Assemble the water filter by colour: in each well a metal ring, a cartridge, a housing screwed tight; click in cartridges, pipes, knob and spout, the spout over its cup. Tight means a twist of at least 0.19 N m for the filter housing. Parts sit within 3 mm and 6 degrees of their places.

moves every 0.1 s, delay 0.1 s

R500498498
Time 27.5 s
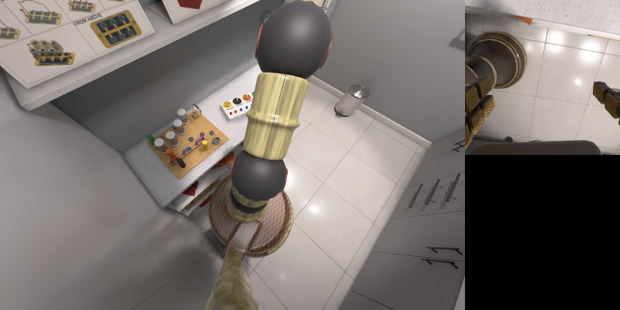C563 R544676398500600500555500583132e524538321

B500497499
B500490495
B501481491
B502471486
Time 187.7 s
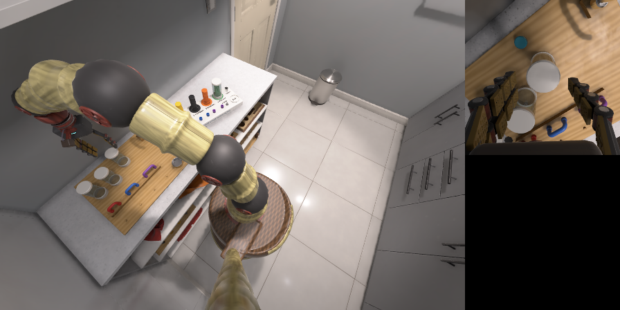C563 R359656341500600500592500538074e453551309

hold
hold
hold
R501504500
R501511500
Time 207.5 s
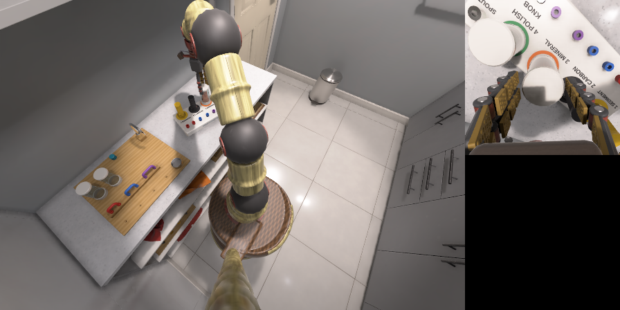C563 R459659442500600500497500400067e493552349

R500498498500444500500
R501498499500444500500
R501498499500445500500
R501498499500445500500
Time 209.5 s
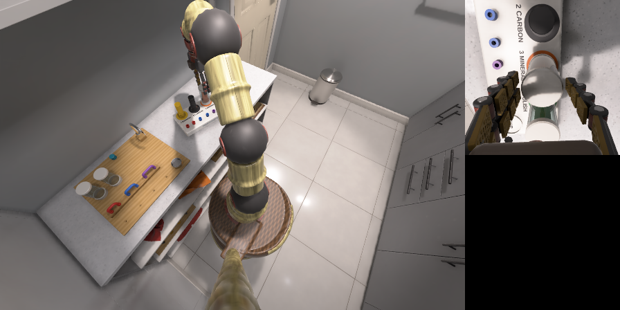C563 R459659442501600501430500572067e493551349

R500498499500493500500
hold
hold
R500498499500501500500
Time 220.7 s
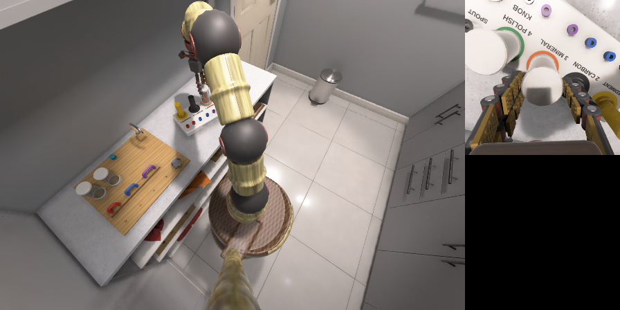C563 R459660442501600500471501404055e492552350

hold
hold
hold
hold
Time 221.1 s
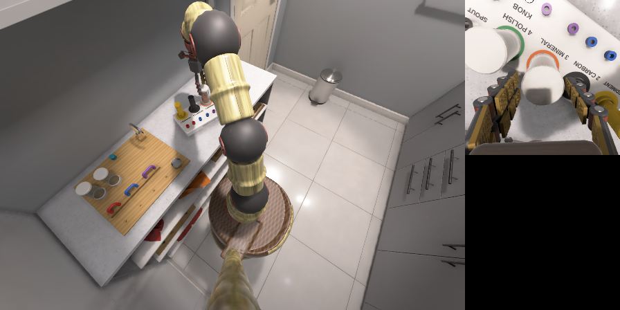C563 R458661442501600500471500404067e492552350

hold
hold
R500491498
R500484498
R499477496
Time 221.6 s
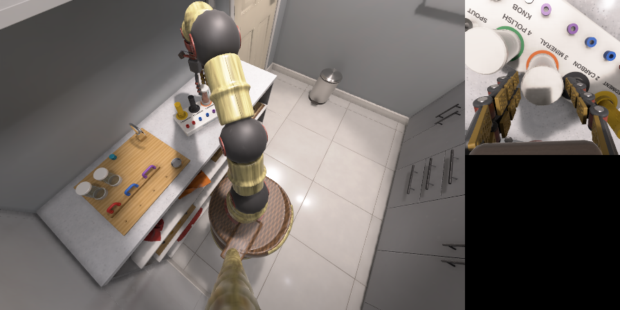C563 R458660442501600500471500404067e492552350

R496478493500499500507
R493482490500498500500
R489489486500496500500
R485493480500492500500
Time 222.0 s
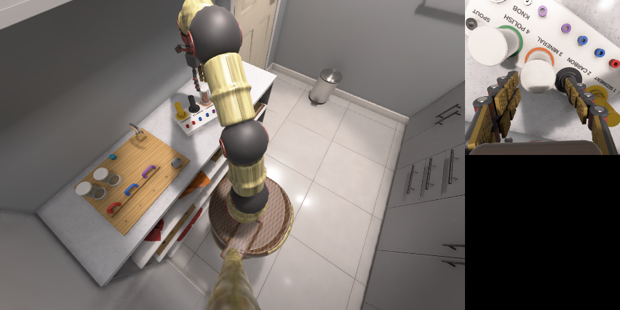C563 R457652440501600500472500404067e493549347

R480494473500487500500
R473494465500484500500
R468496458500482500500
R465496455500482500500
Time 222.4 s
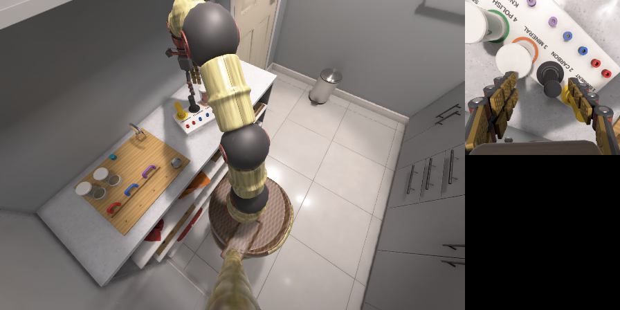C563 R448650430501600501488501401074e491545339

R465496456499482501500
R465496456499482501500
R465497456499482500500
R465496456499482500500
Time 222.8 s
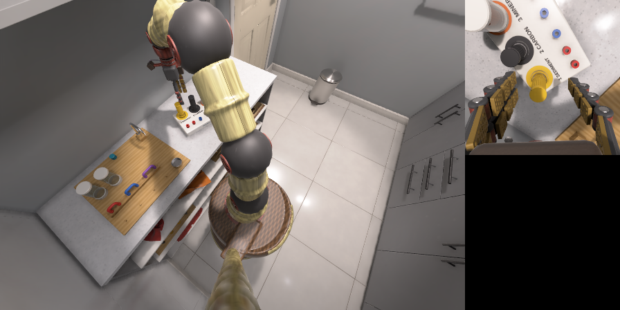C563 R434649412500600501515501401074e488541330

R465496456499482500500
R465496456499482501500
R465496456499482501500
R466496456499482501500
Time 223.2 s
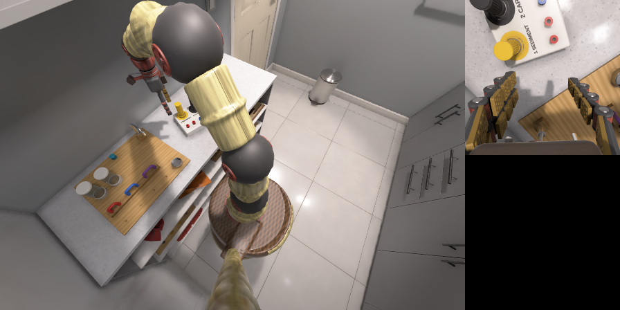C563 R419648394501600501540500408074e485539321

R466497456499483500500
R465496457500483501500
R464496457500482501500
R465497457499482501500
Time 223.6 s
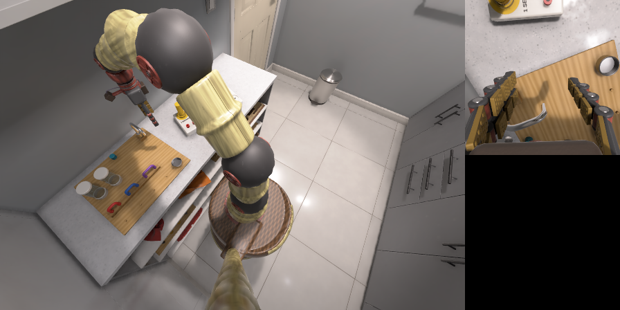C563 R405647376501600501562500421074e481538315

R466498457499482500500
R466499458499482500500
R466500458499482501500
R466501457499482501500
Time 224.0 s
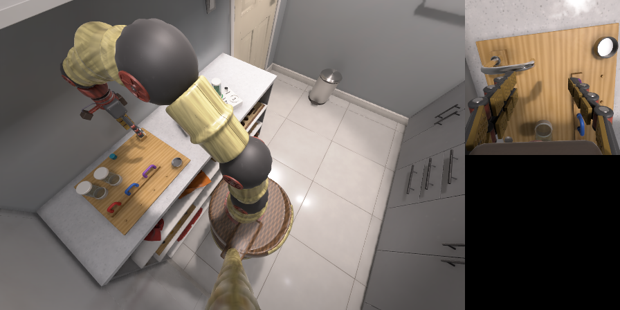C563 R390647358501600501580500440074e475539310

R466502457499482501500
R466504458499483500500
R466504459499483500500
R466504458499482501500
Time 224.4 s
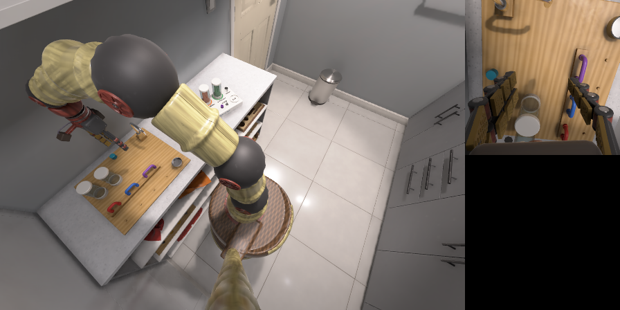C563 R376648340501600501593500463074e467541305

R468504459499482501500
R474504466499484501500
R480505474499486501500
R485506481499491501500
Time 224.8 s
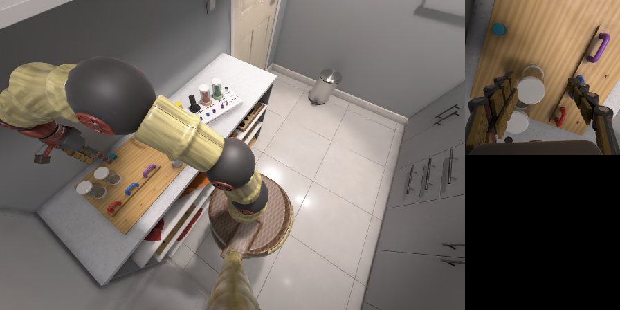C563 R363651324501600501599499487074e459545301

R489507486499495501500
R493509491
R498510495
R501507498
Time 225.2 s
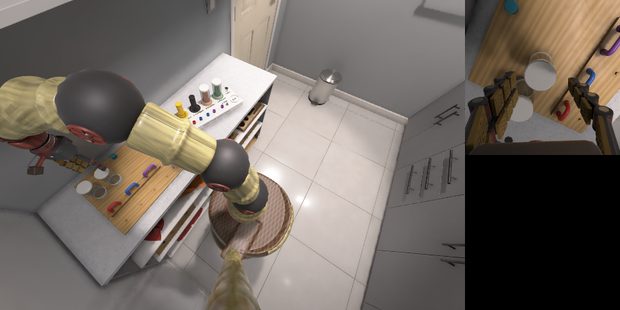C563 R357654317500600500600500497074e454548299

hold
R502498501500500500500
hold
hold
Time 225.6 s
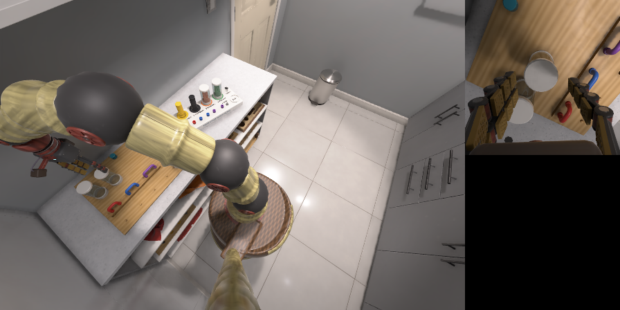C563 R357657316500600500600500496074e453549299

hold
hold
R502498501
R502498502
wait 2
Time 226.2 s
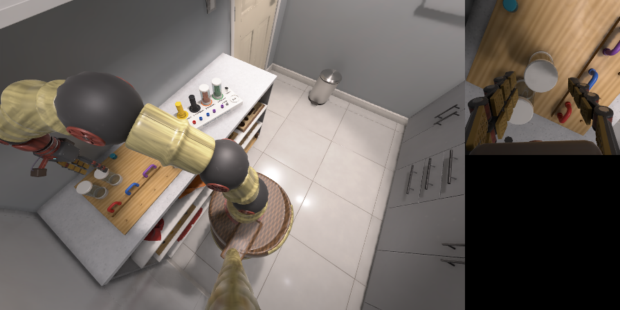C563 R357656317500600500600500496074e453549299

R502498500
hold
R502501500
R501507500
R500516500
R500525501
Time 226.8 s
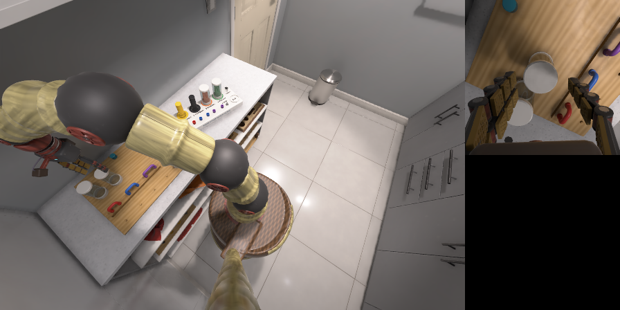C563 R357658317500600500600500496074e453549299

R500531501
R501532500
R502526500500500501474
R502518500
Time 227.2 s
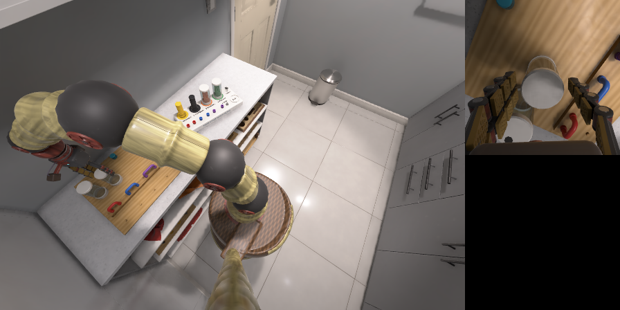C563 R356670317501600500600499496074e449554300

R502509500
R502503500
hold
hold
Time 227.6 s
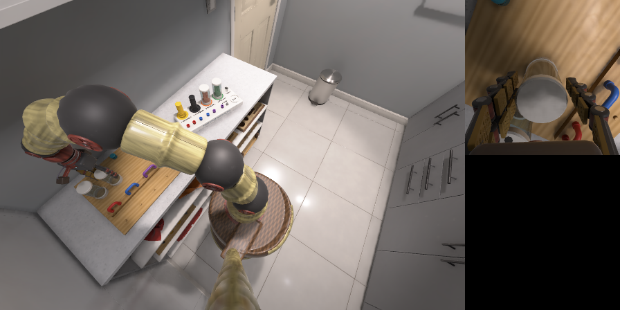C563 R357676317500600500600500496064e447555300

hold
hold
R501495500
R501489500
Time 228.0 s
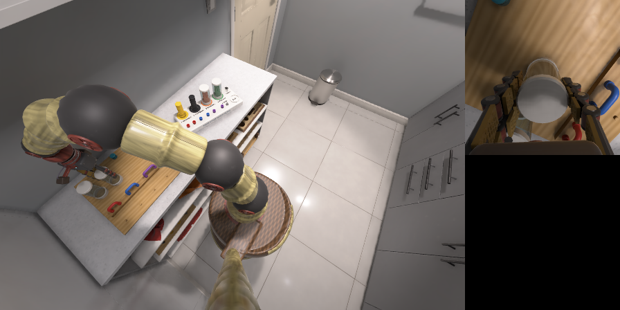C563 R356676317500600500600500496055e447555300

R501483501500500500490
R502481501
R502485500
hold
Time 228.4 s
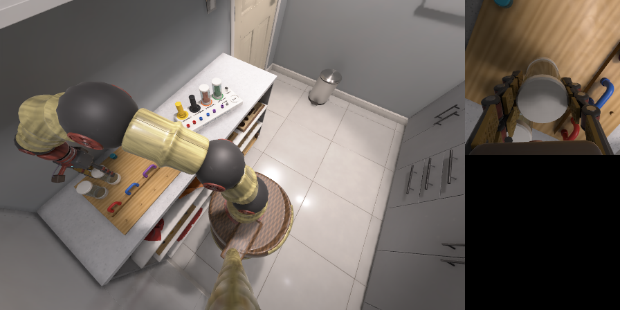C563 R357671317500600500600500496054e449554300

R501497500
hold
hold
hold
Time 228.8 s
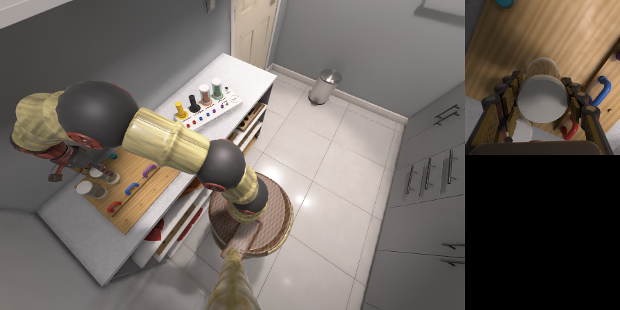C563 R356670317500600500600500496054e449553300

hold
R502490500
R501483500
R501476501
R503475502
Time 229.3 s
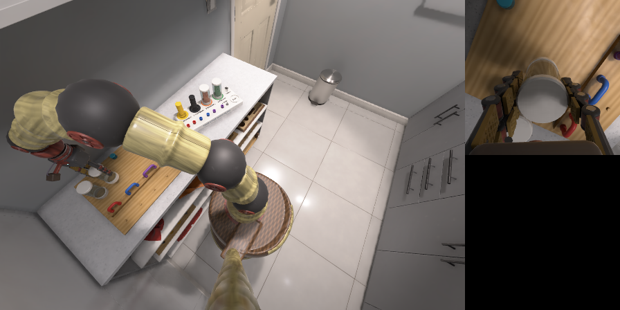C563 R357667317500600500600500496054e451552300

R507477507500499500500
R512481513500497500500
R517481520500493500500
R521478526500488500500
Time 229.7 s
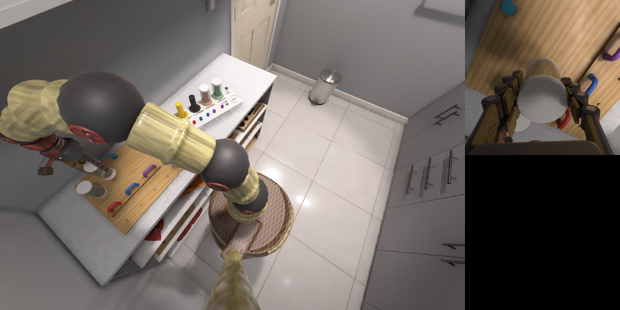C563 R359658320500600500600500498054e454549300

R526475532500485500500
R530473537500484500500
R532472540500484500500
R532473540501484499500
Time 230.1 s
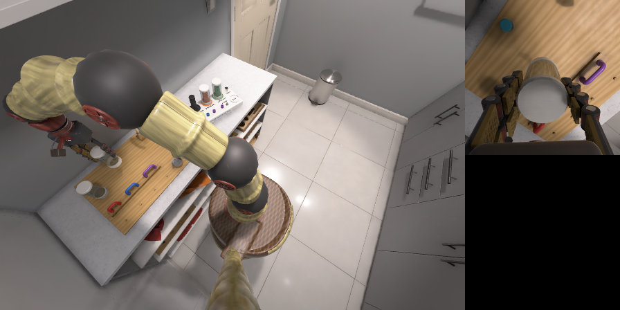C563 R368649332499600500598501518054e464543304

R532473540501483499500
R531475538501483499500
R528480534500484499500
R525484530500486499500
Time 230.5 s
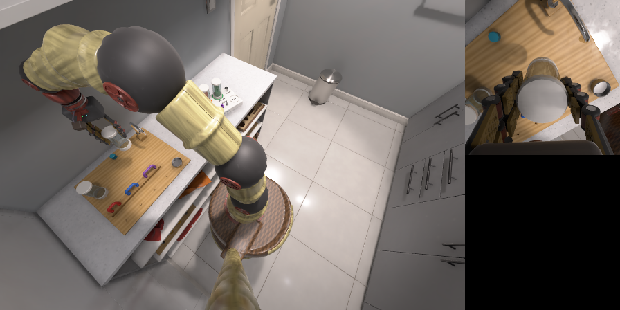C563 R380639349499600500591501541054e473538307

R524488531501488500500
R527489534501489500500
R531493538500487500500
R533496540500486500500
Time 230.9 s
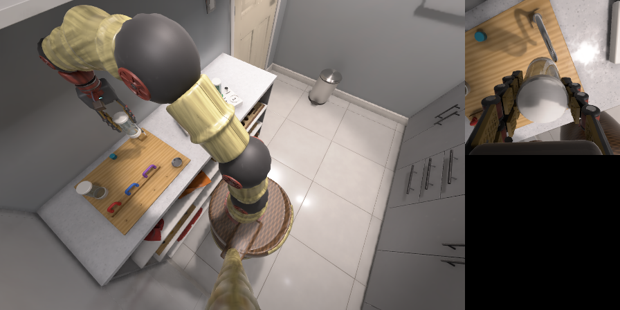C563 R390634362500600500582500557054e478537310

R529500536501488500500
R524500530501490499500
R522501526501489499500
R522501527501487500500
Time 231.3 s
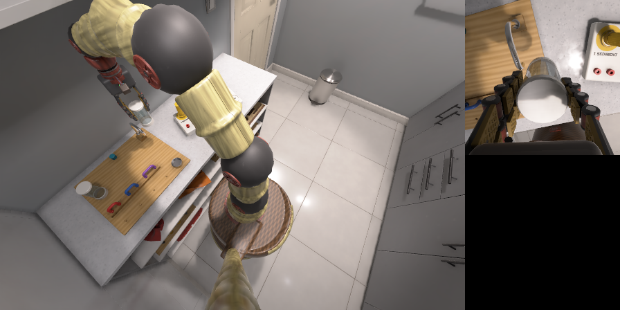C563 R401634376499600500570501571054e482536314

R527502533500485500500
R532502539500483500500
R535503543500482500500
R536503544501481500500
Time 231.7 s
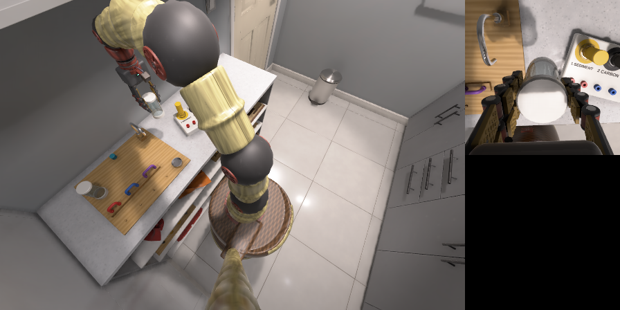C563 R412635390500600499554501584054e484537319

R536503544501481500500
R535503544501482500500
R535503543501482499500
R534504542501482499500
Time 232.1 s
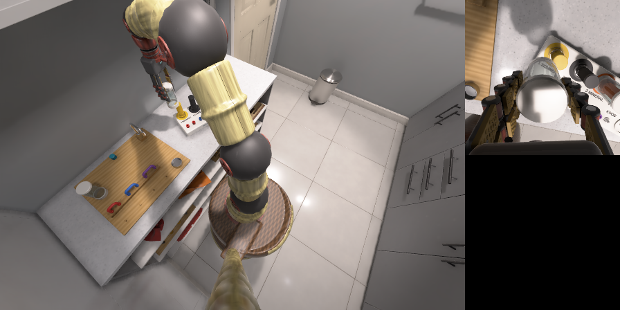C563 R426637409499600499529501596054e487539327

R529504536501483500500
R524503529501485500500
R518503521501490500500
R513503514501494500500
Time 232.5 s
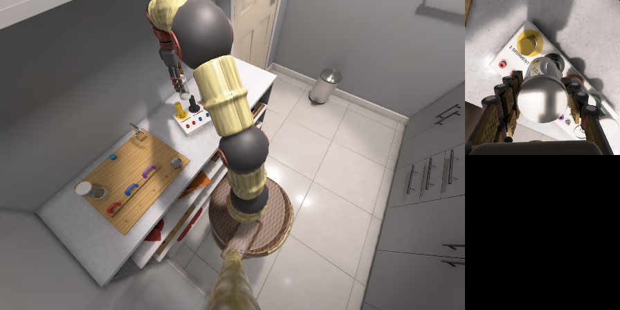C563 R438640424499600499505501600054e489543336

R508505508
R504506504
R502504501
hold
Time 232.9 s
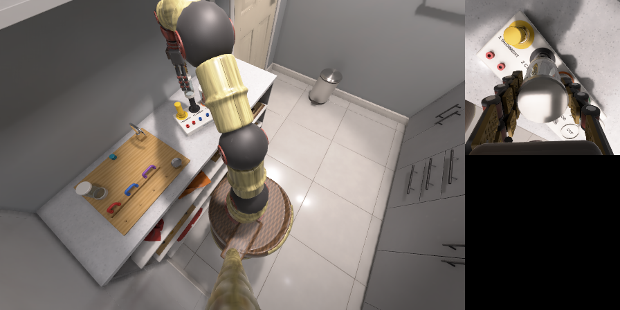C563 R442642429499600500500500600054e489545339

hold
hold
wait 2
R499498497
hold
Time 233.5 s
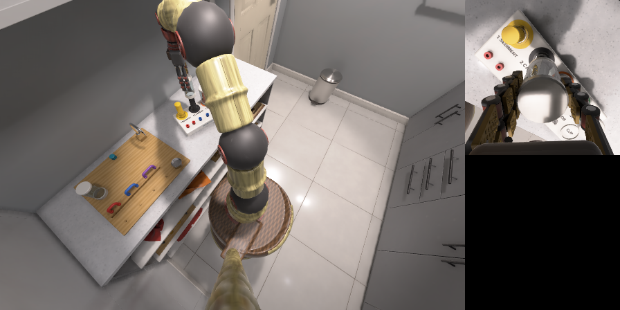C563 R442643429499600500500500600054e489545339

hold
R500498498
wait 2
R501503498
R502510498500500499500
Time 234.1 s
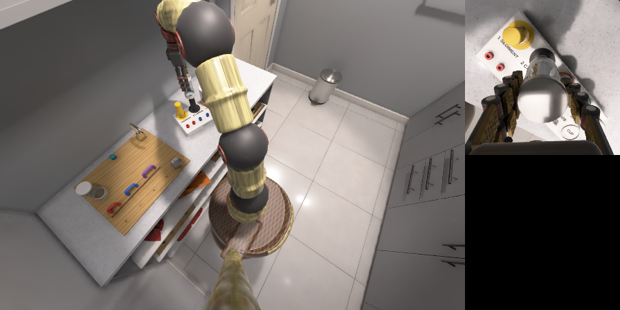C563 R442643429499600500500500600054e489545339

R502522498
R500531498
R500536498
R500535498
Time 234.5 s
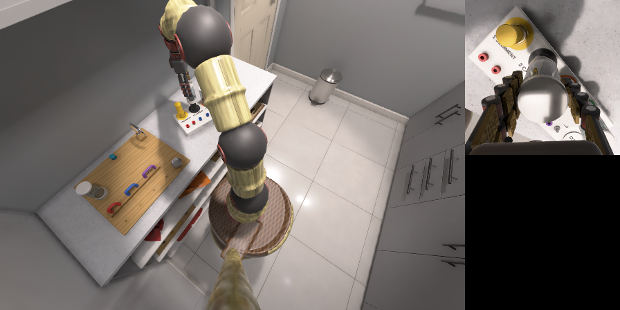C563 R442654429500600499500501600054e488547341

R501528498
R501519498
R501512498
R500508498
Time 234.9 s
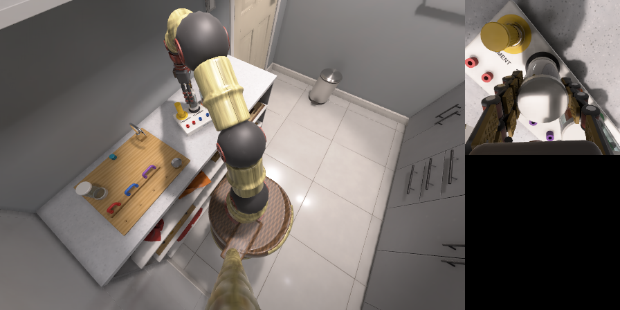C563 R442665429500600499500501600054e486550344

R500504499
hold
hold
R500501499500507500500
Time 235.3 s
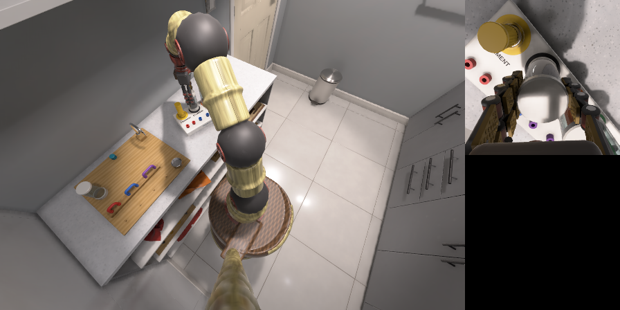C563 R442667429500600500500500600054e486551345

R500501499500517500500
R500501499500533499500
R500501499500546499500
R500501499500553499500
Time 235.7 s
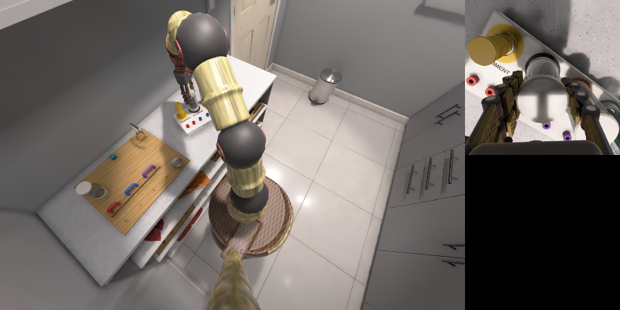C563 R442667429500600500532500595054e486551345

R501501499500554499500
R501501499500554499500
R501501499500554499500
R501501499500554499500
